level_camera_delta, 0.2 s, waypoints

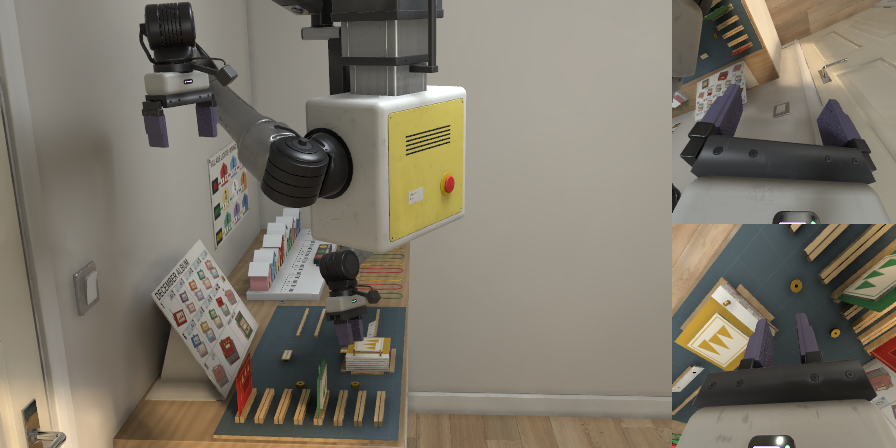R 10 743 1625, 12 95 -29, -60 -16 -78, 30. L -258 184 1221, 3 100 -1, -62 1 -78, 94. Base. Camera 855, -1 27 96, 100 3 0

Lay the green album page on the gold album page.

R469481472473549479500 L499501500 B500500500
